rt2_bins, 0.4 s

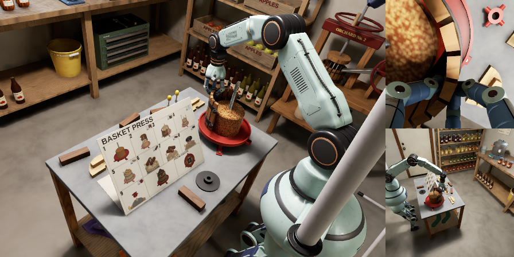R 549 -215 933, -12 0 -99, 99 -1 -12, 5, tips 0 -15 146, 4 7 144, -3 8 142. Base. Camera 9 715 1634, 41 -63 -66, -75 -65 15

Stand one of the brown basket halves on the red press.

0 114 127 125 128 127 130 194 128 128 128 128 128 128 128 128 128 128 128 128
